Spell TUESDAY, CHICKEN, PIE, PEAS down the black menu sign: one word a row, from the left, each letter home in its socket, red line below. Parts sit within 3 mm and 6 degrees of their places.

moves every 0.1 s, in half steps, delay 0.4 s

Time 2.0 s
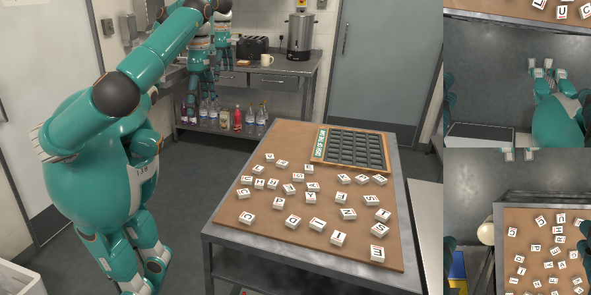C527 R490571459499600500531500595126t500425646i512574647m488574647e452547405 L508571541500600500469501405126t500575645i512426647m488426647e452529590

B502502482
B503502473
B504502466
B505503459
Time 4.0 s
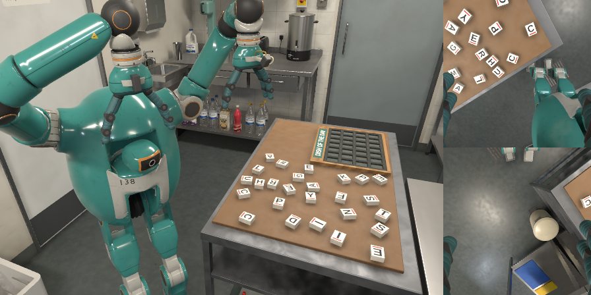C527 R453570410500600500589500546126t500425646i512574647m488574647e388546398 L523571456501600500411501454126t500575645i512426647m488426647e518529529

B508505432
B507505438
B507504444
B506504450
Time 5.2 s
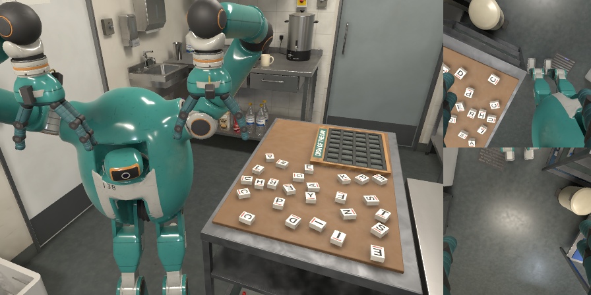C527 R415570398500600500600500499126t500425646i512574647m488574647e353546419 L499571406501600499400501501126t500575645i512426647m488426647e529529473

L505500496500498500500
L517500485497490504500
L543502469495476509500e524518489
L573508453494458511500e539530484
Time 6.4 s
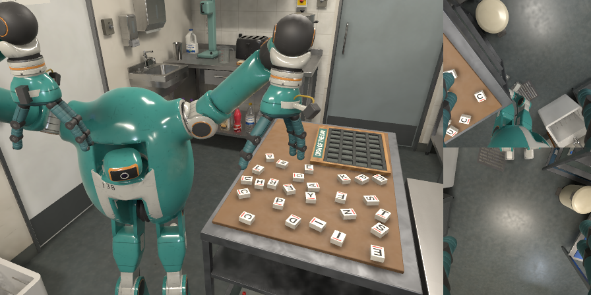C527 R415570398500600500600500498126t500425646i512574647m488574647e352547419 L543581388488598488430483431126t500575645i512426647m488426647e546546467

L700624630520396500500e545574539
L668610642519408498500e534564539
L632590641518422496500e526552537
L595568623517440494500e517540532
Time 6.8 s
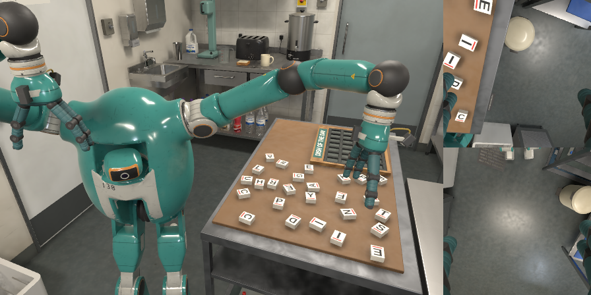C527 R415570398500600500600500498126t500425646i512574647m488574647e352546419 L594606402492599487506487401126t500575645i512426647m488426647e559563471

L559546589513458494500e513526523
L530522546507478497500e504512509
hold
hold
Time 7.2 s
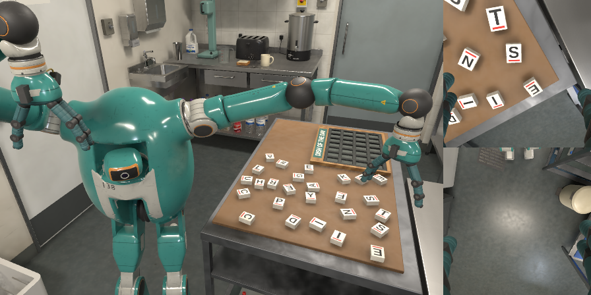C527 R415570398499600500600501498126t500425646i512574647m488574647e352546419 L623626432498600497560499420126t500575645i512426647m488426647e565574479

L499498498
hold
L500524500t500493500i500507500m500507500
L501584502t500488500i500512500m500512500
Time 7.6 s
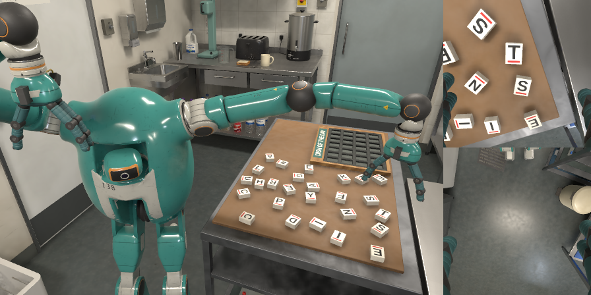C527 R415570398499600500600501498126t500425646i512574647m488574647e352546419 L627629438500600500568500426126t500575645i512426647m488426647e565576480

L503614505t500489500i500511500m500511500
L505582511500498500500t500491500i500511500m500511500
L509538514t500493500i500511500m500511500
L508522518t500494500i500511500m500511500
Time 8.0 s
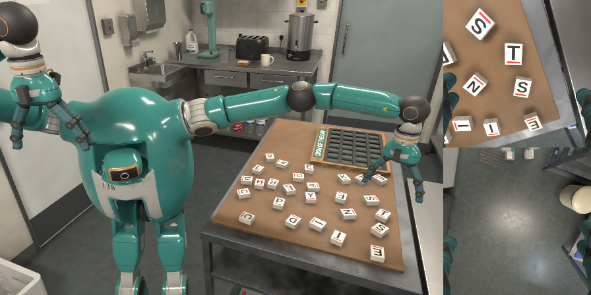C527 R415570398500600500600500498126t500425646i512574647m488574647e352546419 L627636438500600500567500426118t500568646i512433647m488433647e566578481

L508522518t500494500i500511500m500511500
L509518514t500494500i500511500m500511500
L505514506t500493500i500511500m500511500
Lt500492500i500511500m500511500
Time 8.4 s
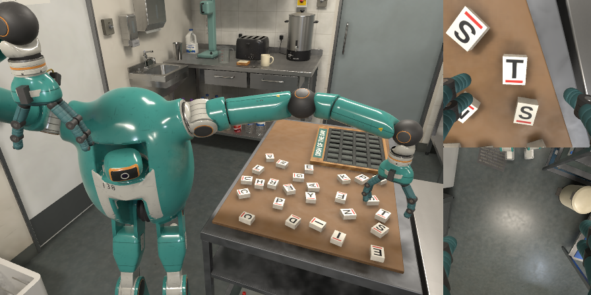C527 R415570398499600500600501498126t500425646i512574647m488574647e352546419 L629648441500600500568500427094t500558646i512447647m488447647e567584484

Lt500491500i500511500m500511500
Lt500491500i500505500m500505500
Lt500491500i500505500m500505500
Lt500490500
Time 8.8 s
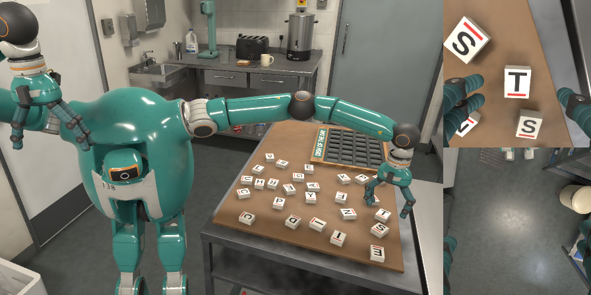C527 R415570398499600500600501498126t500425646i512574647m488574647e352546419 L630652443500600500568500427073t500550646i512460647m488460647e568585484

Lt500497499i500505499m500505499
Lt500498500i500501500m500501500
Lt500495499i500503499m500503499
Lt500487498i500508499m500508499
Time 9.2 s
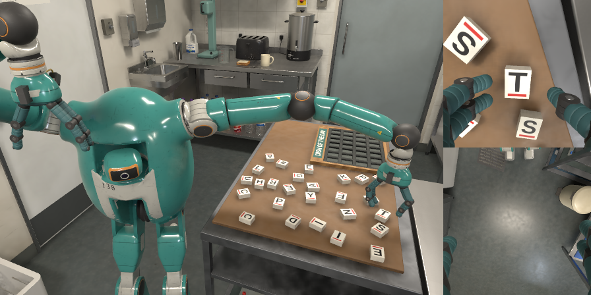C527 R415570398499600500600501498126t500425646i512574647m488574647e352546419 L630652443500600500568500427054t500538646i512467647m488467647e568585484

Lt500497500i500499500m500499500
hold
hold
Lt500502500
hold
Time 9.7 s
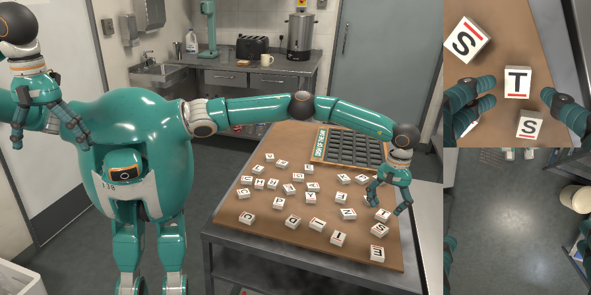C527 R415570398499600500600501498126t500425646i512574647m488574647e352546419 L630651443500600500568500427039t500529645i512473646m488473646e568585484

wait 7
L500522500500498500500t500494500i500506500m500506500
L499542498t500498500i500502500m500502500
L499536498t500490498i500508499m500508499
L500520500t500495500i500505500m500505500
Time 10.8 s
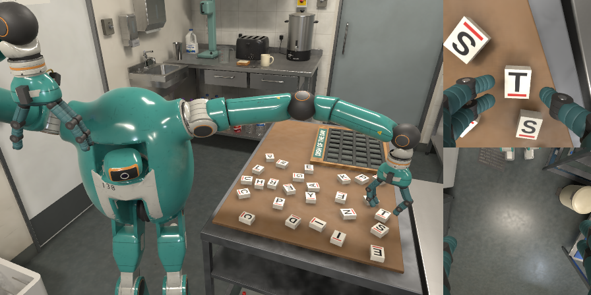C527 R415570398499600500600501498126t500425646i512574647m488574647e352546419 L630651443500600500568500427047t500533645i512468646m488468646e568585484

hold
L500502500
Lt500490497i500507498m500507498
Lt500498500i500503500m500503500
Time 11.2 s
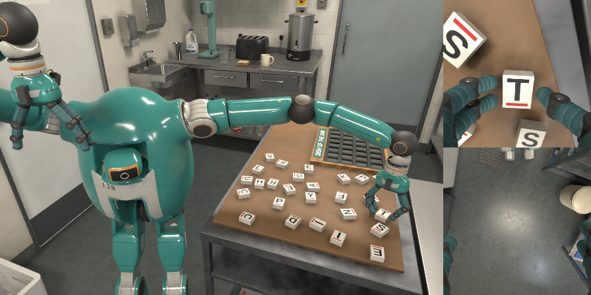C527 R415570398499600500600501498126t500425646i512574647m488574647e352546419 L630658443500600500569500427035t500526645i512474646m488474646e568589485

Lt500495499i500504499m500504499
L500498500t500488496i500510497m500510497
L500490500t500483494i500513496m500513496
L501480502t500486495i500511497m500511497
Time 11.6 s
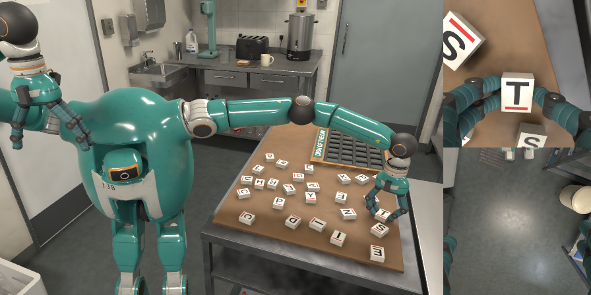C527 R415570398499600500600501498126t500425646i512574647m488574647e352546419 L630658443500600500569500427029t500523645i512477646m488477646e568589485

L504470514500492500500
L506466528500482500500t500488496i500510497m500510497
L509466547500470500500i500509498m500509498e498480534
L513468565501458502500t500489497e497490546
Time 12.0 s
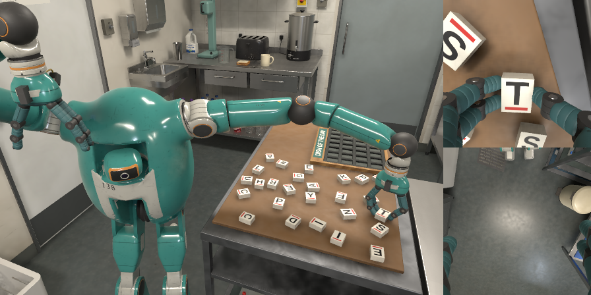C527 R415570398499600500600501498126t500425646i512574647m488574647e352546419 L630657443500600500569500427027t500522645i512478646m488478646e568588485

L516472587501442502500e499500560
L519474602500432500500t500490497i500508498m500508498e499512573
L516478614502426499500t500491497i500507498m500507498e493526585
L511482618502422499500t500492497e491534584
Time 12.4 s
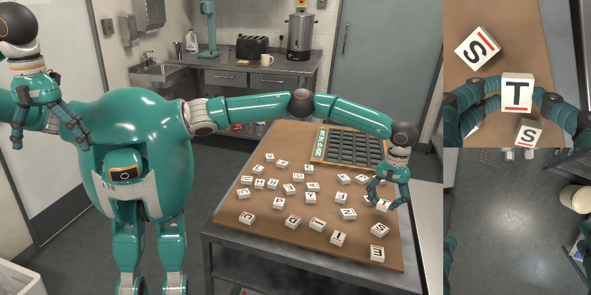C527 R415570398500600500600500498126t500425646i512574647m488574647e352546419 L631650450500600500580500440027t500522645i512478646m488478646e568584491

L500490619501422502500t500493498i500506499m500506499e485536582
L490498620501420502500e478532585
L480502618501420502500e472532586
L471500617500420500500t500493498m500505498e462526593
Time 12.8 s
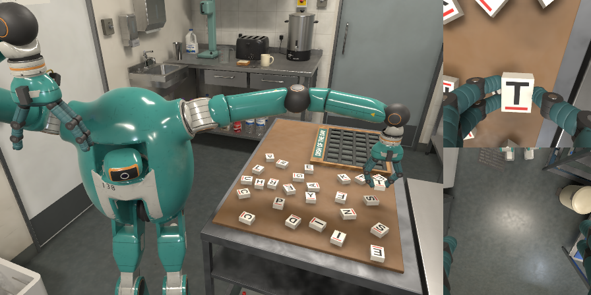C527 R415570398499600500600501498126t500425646i512574647m488574647e352546419 L634645473501600500599500486027t500522645i512478646m488478646e566588508

L463500614501422502500t500494498i500505498e455516589
L457502611501422502500e452522582
L456510600501428502500i500504499m500504499e451534571
L459518583501438502500t500493498i500505499m500505499e454534557
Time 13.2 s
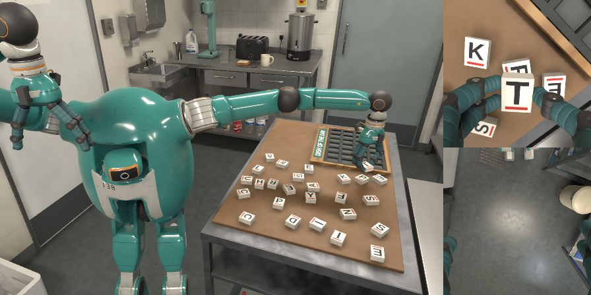C527 R415570398499600500600501498126t500425646i512574647m488574647e352546419 L631644498500600500590500544028t500523645i512478647m488478647e560595527

L470522558501454502500t500491497i500506498m500506498
L480522538501470502500i500507498
L491514518m500507498
L496504506500496500500i500507498
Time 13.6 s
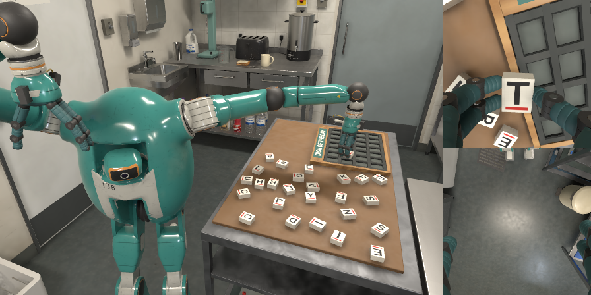C527 R415570398499600500600501498126t500425646i512574647m488574647e352546419 L622645521501600500553500585028t500523645i512478646m488478646e550601543

Lt500491497
hold
L500500500
L492506502i500508498
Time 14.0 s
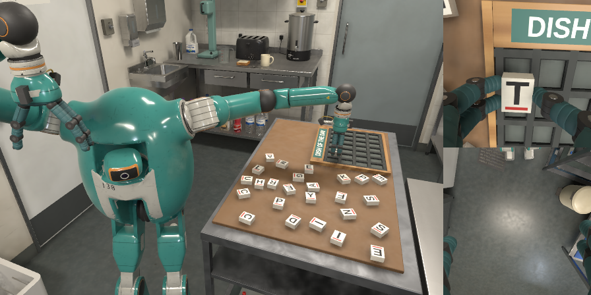C527 R415570398499600500600501498126t500425646i512574647m488574647e352546419 L618649528500600500537500593028t500523645i512478646m488478646e546603546

L486510504500498500500
L488514503
L496516500
L500518500
L502518499
